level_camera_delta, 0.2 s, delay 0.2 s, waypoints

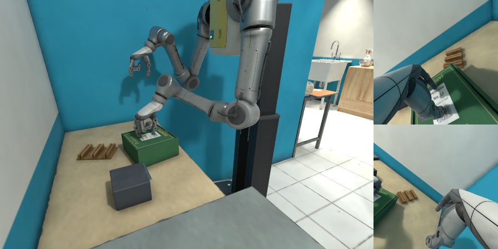R -252 154 1065, -8 100 -4, -89 -9 -45, 44, tips 12 10 134, 16 92 135, 7 47 81, -11 43 72. L -186 367 795, -2 100 0, 82 2 57, 29, tips 13 -19 134, 16 -82 135, 6 -47 80, -11 -44 71. Base. Camera 467, -1 38 92, 100 2 0

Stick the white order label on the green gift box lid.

R500500500500500500500t499500500i500500500m501500501r500500500 L507465490501500497516t498511500i501489500m500500500r500500500 B500500500
